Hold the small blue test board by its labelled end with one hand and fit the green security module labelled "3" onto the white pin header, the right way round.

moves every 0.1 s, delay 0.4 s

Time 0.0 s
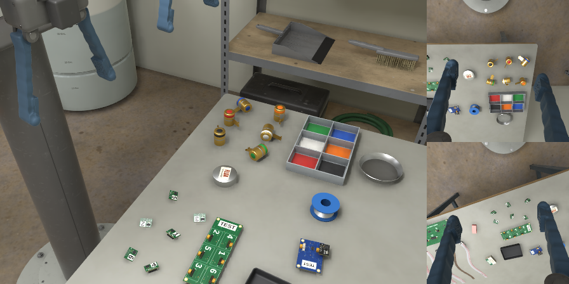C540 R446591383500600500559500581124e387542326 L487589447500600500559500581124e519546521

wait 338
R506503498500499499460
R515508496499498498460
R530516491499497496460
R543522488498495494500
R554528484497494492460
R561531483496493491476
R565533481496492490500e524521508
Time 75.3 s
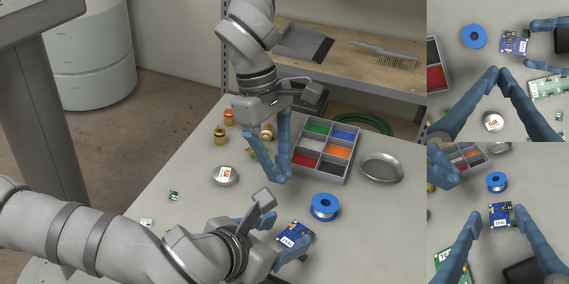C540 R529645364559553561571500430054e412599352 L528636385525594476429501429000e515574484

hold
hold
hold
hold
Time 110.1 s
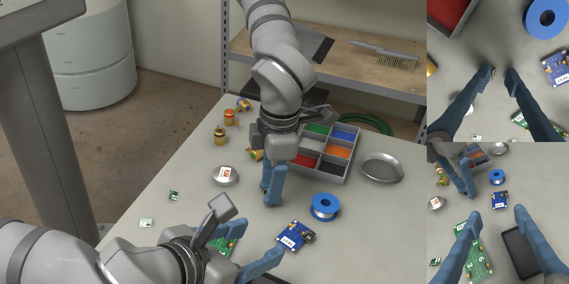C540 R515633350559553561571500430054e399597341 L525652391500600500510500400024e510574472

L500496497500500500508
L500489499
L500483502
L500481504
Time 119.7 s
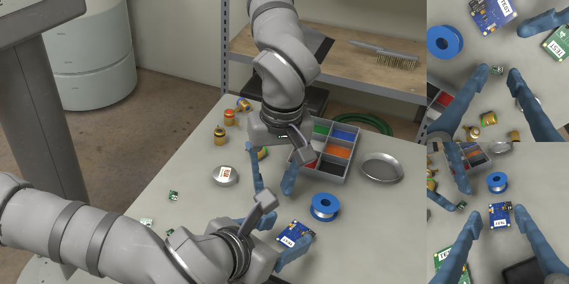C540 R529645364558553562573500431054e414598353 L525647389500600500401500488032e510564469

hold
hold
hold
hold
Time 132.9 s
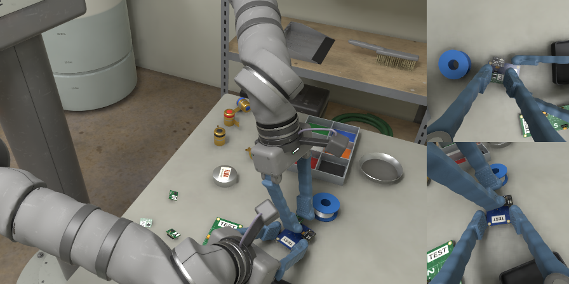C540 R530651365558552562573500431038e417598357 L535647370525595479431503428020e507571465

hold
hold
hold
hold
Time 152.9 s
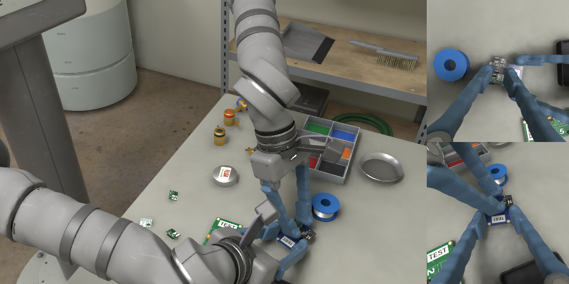C540 R530651365558552562573500431038e417598357 L535651371526594477431502428020e507574466

hold
hold
R500501500499500501511 L500500500500500500510
L500500500500500500508
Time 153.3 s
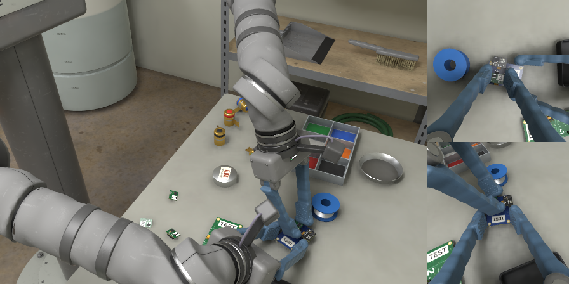C540 R530651365558552562573500431038e417598357 L535651371526594477431502428020e507574466

hold
hold
hold
R501501499500500500500
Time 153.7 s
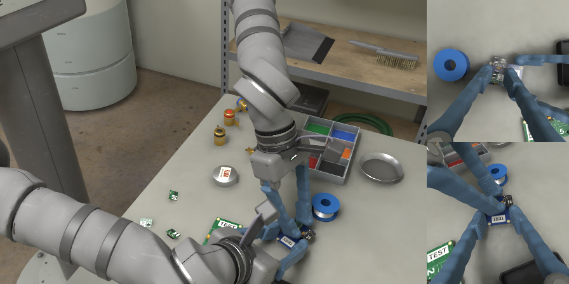C540 R530651365558553562573500431038e417598356 L535651371526594477431502428020e507574466

R500500499 L500499500
R499496498 L499496501
R497490495 L498492502
R493479492 L496486504
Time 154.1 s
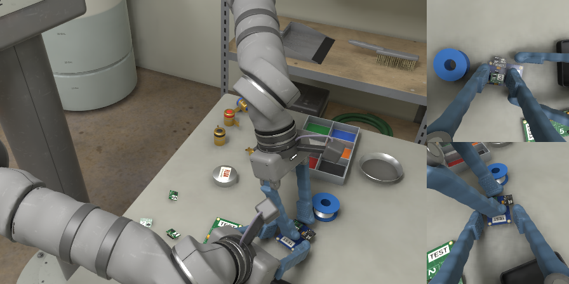C540 R530651365558553562573500431049e417598356 L535651371526594477431502428028e507574466

R489470488 L493479507500500500512
R484465483 L489472510
R482465482 L486467514
R483471484 L484466516
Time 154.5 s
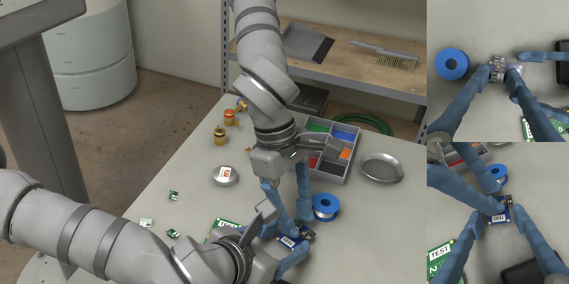C540 R529650364558553562573500431050e416598356 L535650371526594477431502428028e508573467

R488479488 L484469516
R493488493 L487476513
L491484509
L495491505
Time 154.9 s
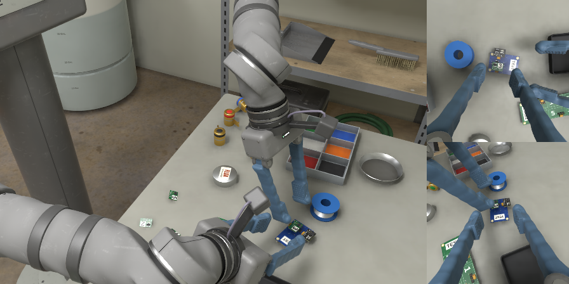C540 R524638358558553561573500431050e408596347 L531639375526594477431502428040e512566472

hold
hold
hold
hold
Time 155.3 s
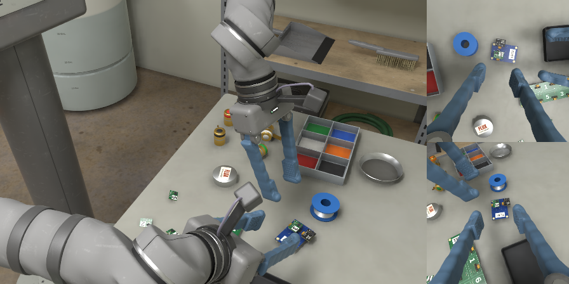C540 R522635356558553562573500431050e406596345 L527633378526594477431502428040e513562476

hold
hold
hold
hold
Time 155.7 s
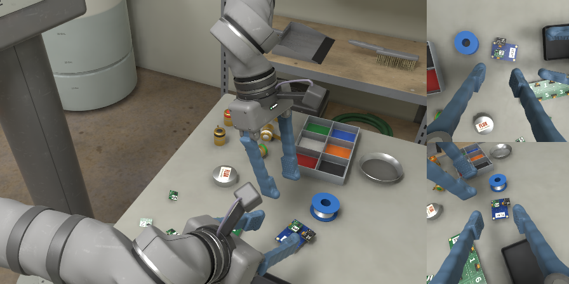C540 R522635356558553562573500431050e406596345 L527633378526594477431502428040e513562476

hold
hold
hold
hold
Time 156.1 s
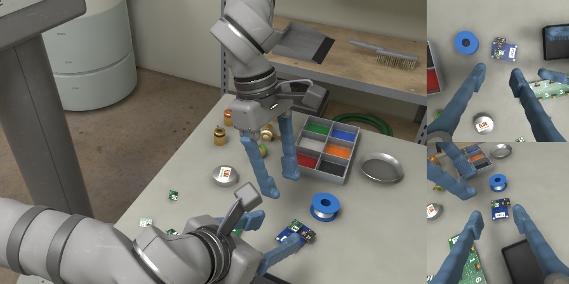C540 R522635356558553562573500432050e406596345 L527633378526594477431502428040e513562476

hold
hold
hold
hold
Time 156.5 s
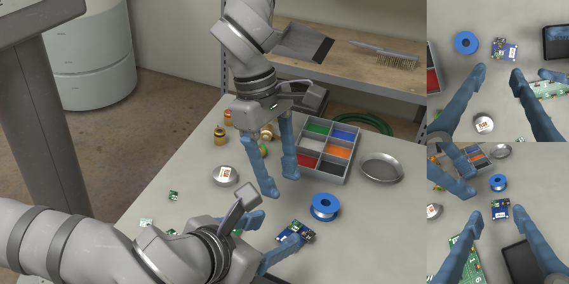C540 R522635356558553562573500432050e406596345 L527633378526594477431502428040e513562476

hold
hold
hold
hold
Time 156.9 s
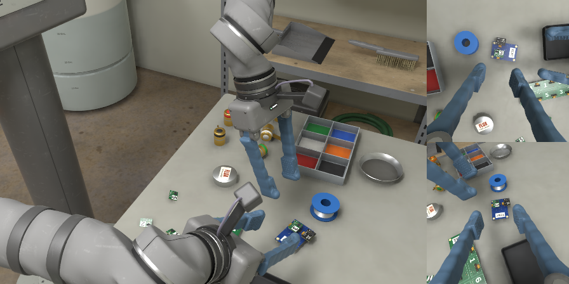C540 R522635356558553562573500432050e406596345 L527633378526594477431502428040e513562476

hold
hold
hold
hold
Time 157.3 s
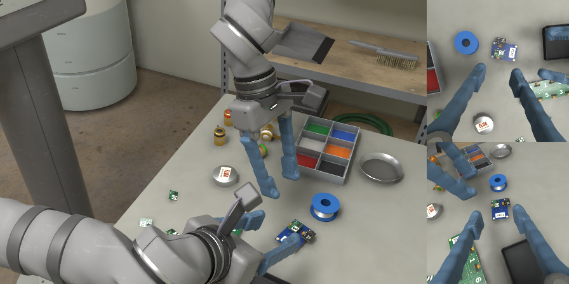C540 R522635356558553562573500432050e406596345 L527633378526594477431502428040e513562476

hold
hold
hold
hold
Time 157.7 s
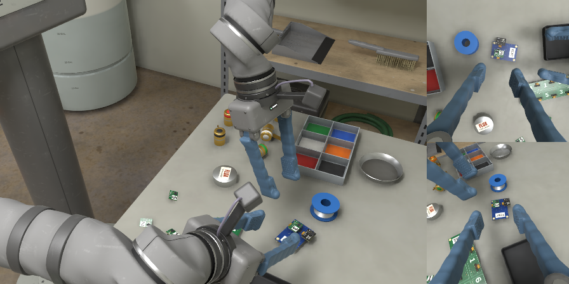C540 R522635356558553562573500432050e406596345 L527633378526594477431502428040e513562476

hold
hold
hold
hold
